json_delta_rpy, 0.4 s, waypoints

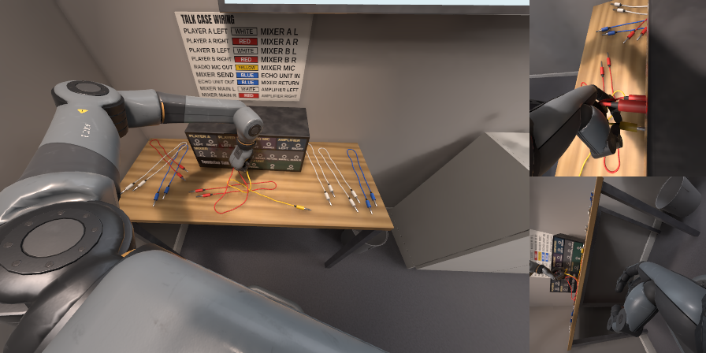R 80 -143 731, 21 96 19, 87 -10 -48, 12, tips 18 26 108, 26 66 109, 6 44 75, -13 40 67. L 547 270 898, 44 -18 -88, 71 -53 46, 0, tips 14 -36 107, 24 -52 110, 6 -44 69, -13 -41 61. Base. Head 21 52. Camera 118 26 1439, 57 22 -79, 36 -93 0

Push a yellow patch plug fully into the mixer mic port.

{"right": {"position": {"x": 0.9, "y": 0.4, "z": -0.1}, "rotation": {"roll": 0.0, "pitch": 0.1, "yaw": 0.0}, "thumb": {"thumb_x": -0.2, "thumb_y": -0.3, "thumb_z": 0.4}, "index": {"index_x": -0.6, "index_y": 0.4, "index_z": 0.4}, "middle": {"middle_x": 0.0, "middle_y": 0.0, "middle_z": 0.1}, "ring": {"ring_x": -0.2, "ring_y": -0.1, "ring_z": 0.0}}, "left": {"position": {"x": 12.9, "y": 3.9, "z": 0.5}, "rotation": {"roll": 0.2, "pitch": -0.5, "yaw": 0.0}, "thumb": {"thumb_x": 4.5, "thumb_y": -5.5, "thumb_z": -2.2}, "index": {"index_x": -0.9, "index_y": 7.9, "index_z": -4.4}, "middle": {"middle_x": 0.0, "middle_y": 0.0, "middle_z": -0.4}, "ring": {"ring_x": 0.0, "ring_y": 0.0, "ring_z": 0.2}}, "base": {"forward": 0.3, "left": 0.0, "turn_left": 0.0}, "head": {"pan": -0.1, "tilt": 0.0}}
